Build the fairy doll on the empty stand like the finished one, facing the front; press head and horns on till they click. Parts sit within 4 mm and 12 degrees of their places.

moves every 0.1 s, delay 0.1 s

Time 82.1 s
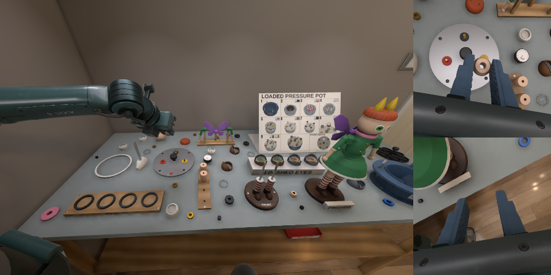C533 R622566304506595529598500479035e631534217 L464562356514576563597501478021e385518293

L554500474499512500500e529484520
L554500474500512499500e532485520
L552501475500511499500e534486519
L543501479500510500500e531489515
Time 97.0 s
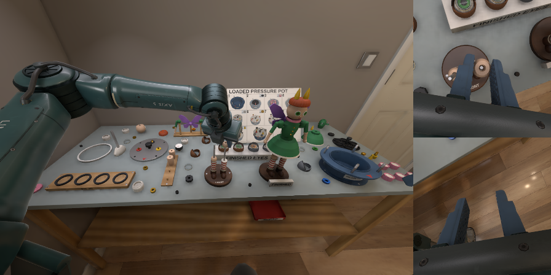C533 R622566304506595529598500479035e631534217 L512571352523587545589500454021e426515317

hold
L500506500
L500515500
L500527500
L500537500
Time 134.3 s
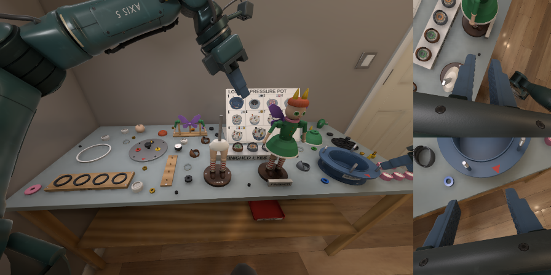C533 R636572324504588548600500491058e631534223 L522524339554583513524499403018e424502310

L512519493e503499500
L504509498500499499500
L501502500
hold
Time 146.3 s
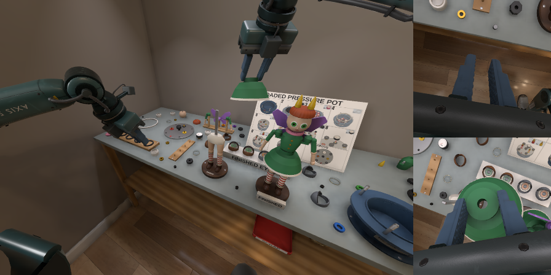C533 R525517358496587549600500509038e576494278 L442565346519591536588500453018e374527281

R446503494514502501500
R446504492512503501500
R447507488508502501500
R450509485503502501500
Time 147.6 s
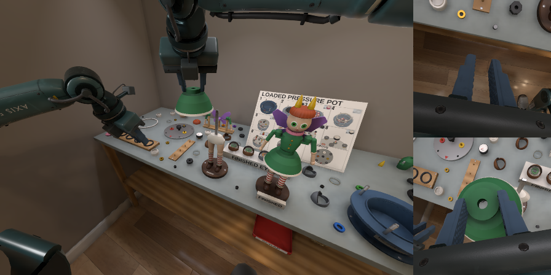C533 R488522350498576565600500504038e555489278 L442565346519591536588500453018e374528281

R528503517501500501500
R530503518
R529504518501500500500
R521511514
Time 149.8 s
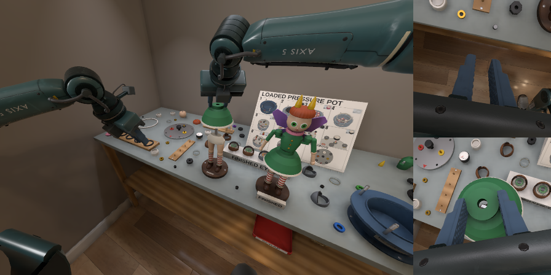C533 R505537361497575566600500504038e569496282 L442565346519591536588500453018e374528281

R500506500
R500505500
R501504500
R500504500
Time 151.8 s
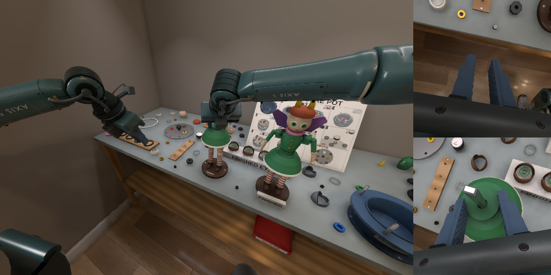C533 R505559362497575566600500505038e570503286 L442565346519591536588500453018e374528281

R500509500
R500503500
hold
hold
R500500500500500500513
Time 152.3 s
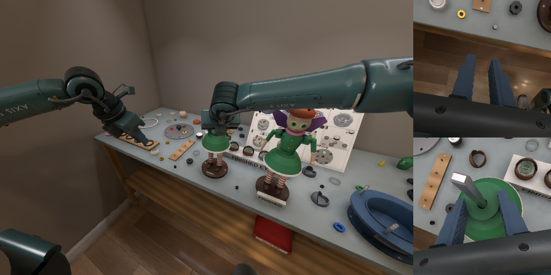C533 R505563362497575566600500505038e570506287 L442565346519591536588500453018e374528281

hold
hold
R500500500
R500498498
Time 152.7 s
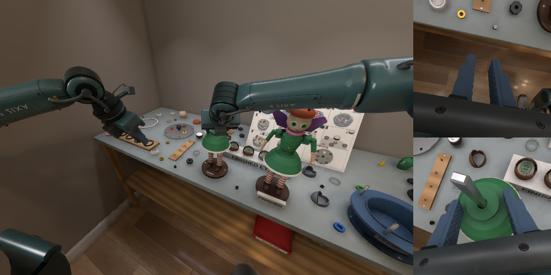C533 R505563362497575566600500505051e570506287 L442565346519591536588500453018e374528281

R501493493
R502485487501500500500
R502478481
R504474479
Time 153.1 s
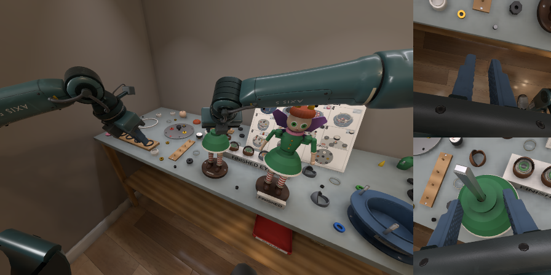C533 R506559358497575567600500505051e572503286 L442565346519591536588500453018e374528281

R511470481498499500500
R521467486497498500500
R531464491496497500500
R537463495495497499500e529492479
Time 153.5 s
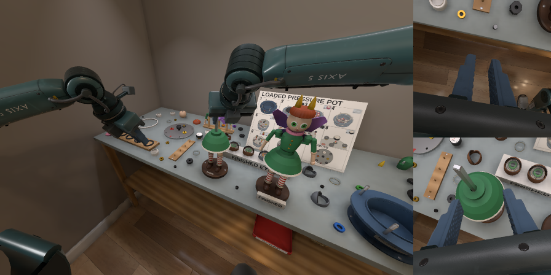C533 R512546351495576565600501506051e579498280 L442565346519591536588500453018e374528281

R541462496495497499500e527493479
R542464496495497500500
R546469497496499500500
R550476499496502499500
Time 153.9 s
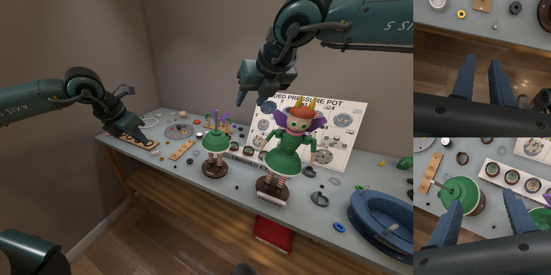C533 R529531349493580559599501511051e590495271 L442565346519591536588500453018e374528281

R554485499497506499500
R556493500498510500500
R558501501500512500500
R558508502500514500500e520507483
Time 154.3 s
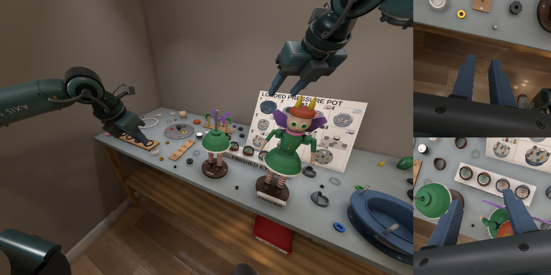C533 R552525349499583556600501501051e600497264 L442565346519591536588500453018e374528281

R557514502500516500500e518507484
R555517502501517500500
R554521502502517499500
R555523502502518499500
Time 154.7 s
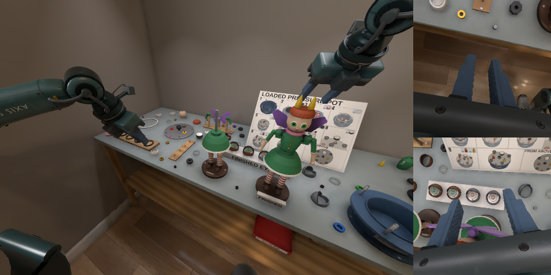C533 R576531350512582556598501478051e609501258 L442565346519591536588500453018e374528281

R554523501501518499500
R554523499501519499500
R554523497502519499500e511510490
R554523495502519499500e511510489
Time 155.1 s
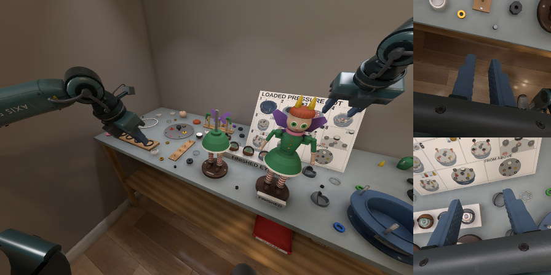C533 R599541350528580553588500453051e615507254 L442565346519591536588500453018e374528281

R554522492502518499500e510510490
R554522489501519499500
R553520486502519499500
R552519483501519498500
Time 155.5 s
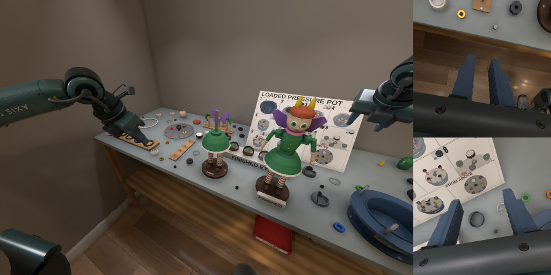C533 R621550346542579545572501431051e619511249 L442565346519591536588500453018e374528281

R551520478501519498500
R550519476501518499500
R549520474500517500500e508510486
R548521473499516501500e507509487
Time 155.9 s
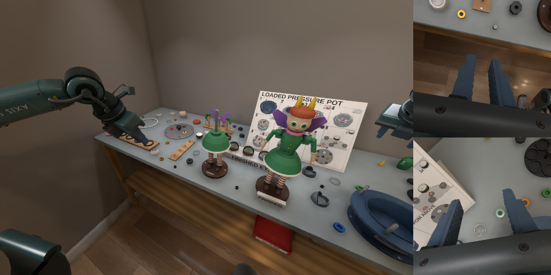C533 R643558337554577533552501414051e623517244 L442565346519591536588500453018e374528281

R546522473499515502500e507511487
R545523472499514503500e506510490
R544524472499514503500e506514491
R543523472499513504500e506517491
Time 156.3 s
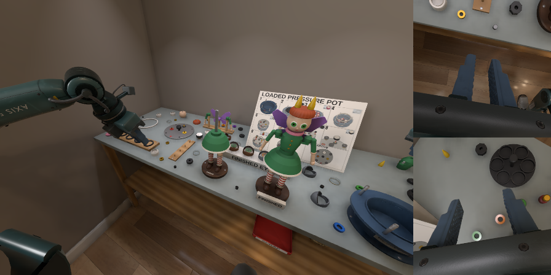C533 R662568325557580520532501405051e626521239 L442565346519591536588500453018e374528281

R543525472498512505500e505517495
R543526472498512506500e502511497
R542526472499512506500
R538523474500510505500
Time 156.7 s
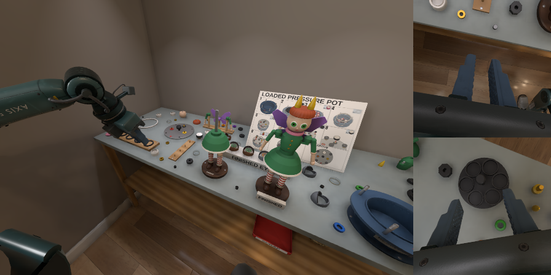C533 R681578313553584508514500401051e628527237 L442565346519591536588500453018e374528281

R530518480500508504500
R519511487500506502500
R508504495
hold
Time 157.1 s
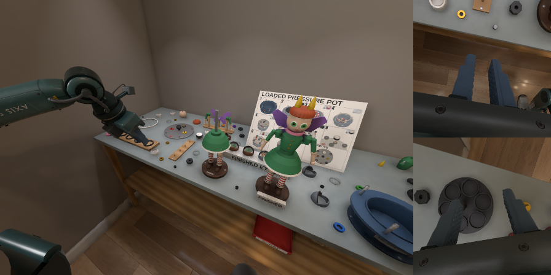C533 R692585306550587502503501400051e628530238 L442565346519591536588500453018e374528281

R500500500
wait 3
R500501500
hold
hold
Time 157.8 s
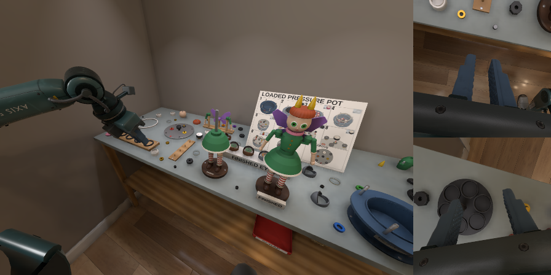C533 R692585306550587502503501400051e628531239 L442565346519591536588500453018e374528281

hold
B500499501
B501495504
B502489509
B503482515
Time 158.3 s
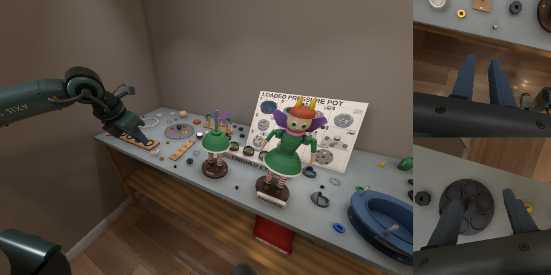C533 R692585306550586502503501400051e628531238 L442565346519591536588500453018e374528281

B503477520
B504472524
B505469527
B506466530
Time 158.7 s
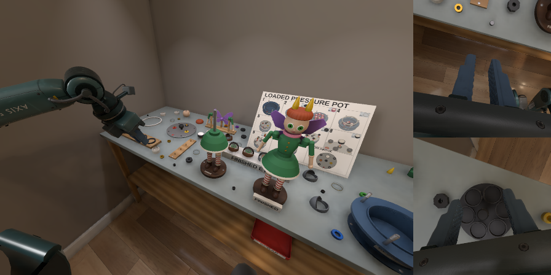C533 R692585306550586502503501400051e627531237 L442565346519591536588500453018e373528282

B507464531
B507463532
B506464531
B506466530
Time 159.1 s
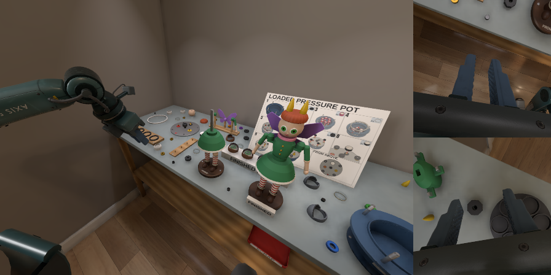C533 R692585306550587502503501400051e626531237 L442565346519591536588500453018e372528282

B505469528
B505473524
B504477520
B503482515
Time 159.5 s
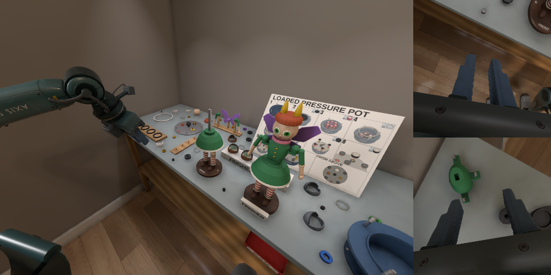C533 R692585306550587502503501400051e627531238 L442565346519591536588500453018e373528281

B502488510
B501495505
hold
hold
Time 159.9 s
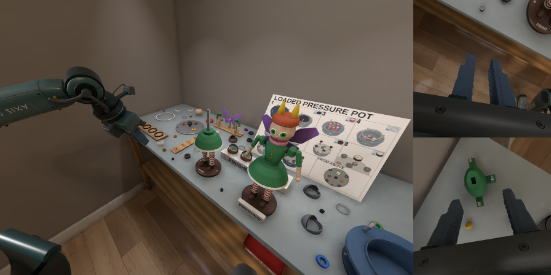C533 R692585306550587502503501400051e628531239 L442565346519591536588500453018e374528281

hold
hold
hold
R497503501500500500519
R496507502
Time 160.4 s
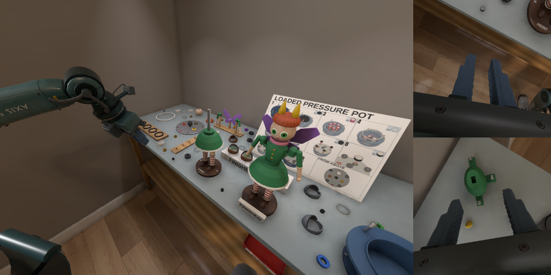C533 R692585306550587502503501400052e628531239 L442565346519591536588500453018e374528281

R500511502499499500500
R504512502
R504508501500500500500
R502503500
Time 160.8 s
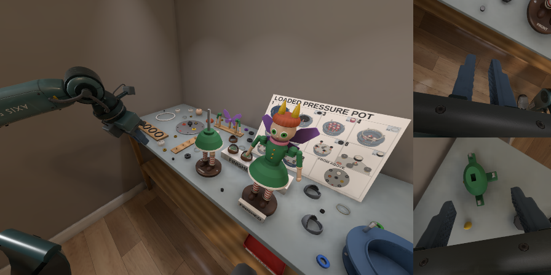C533 R692590306550587502504500400070e628532240 L442565346519591536588500453018e374528281

hold
R500500500
R501501500
R507508500
R515516501500501500500
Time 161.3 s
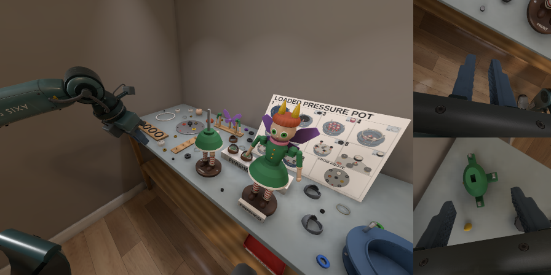C533 R692590306550587502504500400070e628532240 L442565346519591536588500453018e374528281

R518522501
R517524501
R514522500
R511519500
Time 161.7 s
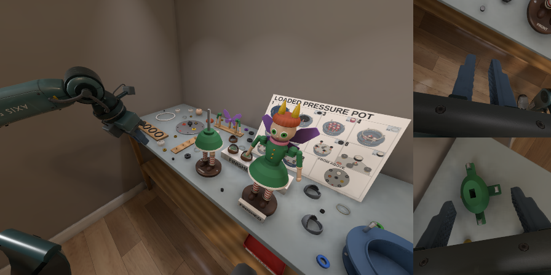C533 R699598307550587501503500400070e626537247 L442565346519591536588500453018e374528281

R506511500
hold
hold
hold
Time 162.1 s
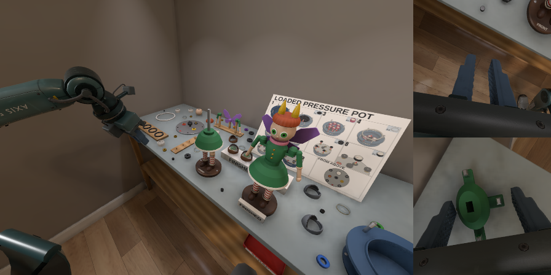C533 R702603307550587502503500400070e625541251 L442565346519591536588500453018e374528281

hold
R500500500500500500460
R500500500500500500460
R500500500500500500460
R500500500500500500460
R500500500500500500460
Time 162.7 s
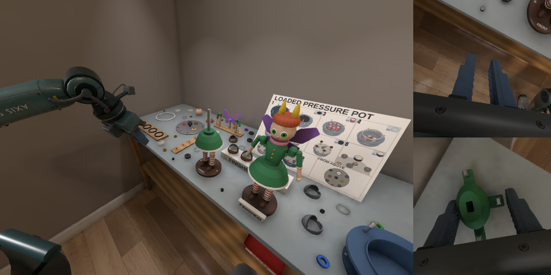C533 R702603307550587502503500400053e625541251 L442565346519591536588500453018e374528281

R500500501500500500490
R500496500500500500490
R500489500500500500490
R493481500500497500500
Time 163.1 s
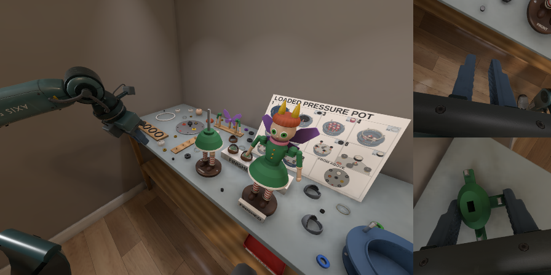C533 R702603307550587502503500400052e625540251 L442565346519591536588500453018e374528281

R480474501500492500500
R468470501500488500500
R459469503500484500500
R454469504500482500500
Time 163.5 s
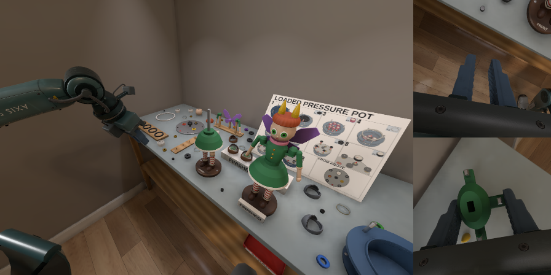C533 R695593307550586507513500401052e628534240 L442565346519591536588500453018e374528281

R452469504500481500500
R452469503500481500500
R451470504500481500500
R451470504500481500500
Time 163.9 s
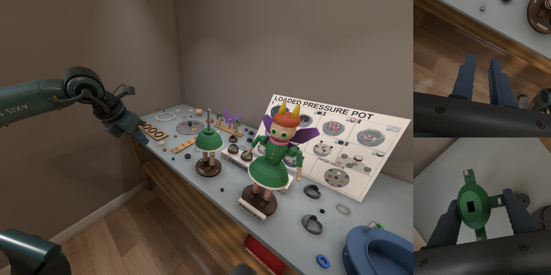C533 R675580309547586520539500408052e631532225 L442565346519591536588500453018e374528281

R451469504500481500500
R451469503500481500500e499495489
R451470503500481500500e499493493
R451470503500481500500e499494496
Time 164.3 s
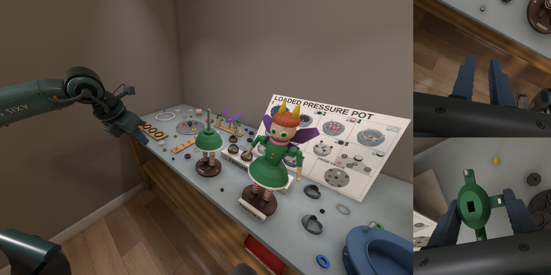C533 R654567310540586532562500422052e631532218 L442565346519591536588500453018e374528281

R451470503500481500500e499494502
R450469504500481500500
R450469504500481500500
R450470503500481500500
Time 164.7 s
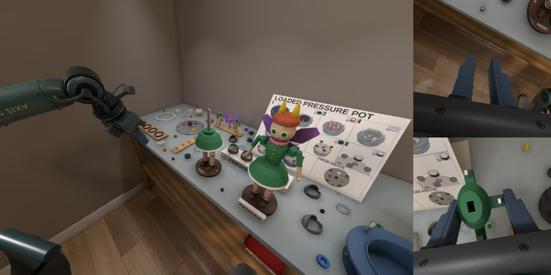C533 R634554311531585542581500441052e630530217 L442565346519591536588500453018e374528281

R450470503500481500500
R450469502500481500500
R450469502500481500500
R451469502500481500500
